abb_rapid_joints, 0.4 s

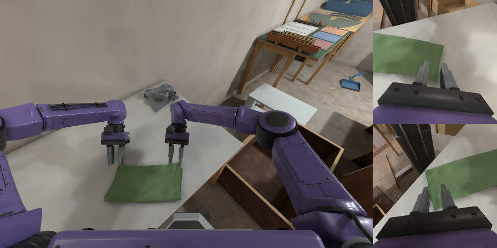R joints 86 7 75 71 101 115 -152, 362 45 882, -78 9 -62, 12 99 0, 30. L joints 112 45 39 94 -3 -123 74, 359 290 883, -78 0 -63, 0 100 0, 30. Torso joints 718. Base. Head 0 52. Camera 126 0 1428, 62 0 -78, 0 -100 0
T_ROB_R: MoveAbsJ [85.9,6.9,74.8,71.3,101.2,114.8,-151.9], vmax, fine, tool0;
T_ROB_R: g_MoveTo 29.8;
T_ROB_L: MoveAbsJ [112.3,45.0,39.5,94.3,-2.7,-123.3,73.6], vmax, fine, tool0;
T_ROB_L: g_MoveTo 29.6;
Set_torso [718.2];
Set_base [0.0,0.0,0.0];
Set_head [-0.1,51.6];

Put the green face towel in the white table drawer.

T_ROB_R: MoveAbsJ [88.4,10.7,75.2,76.8,100.1,112.6,-147.9], vmax, fine, tool0;
T_ROB_L: MoveAbsJ [113.8,47.3,41.9,99.8,-8.6,-117.7,74.8], vmax, fine, tool0;
T_ROB_L: g_MoveTo 37.1;
Set_head [0.0,51.6];
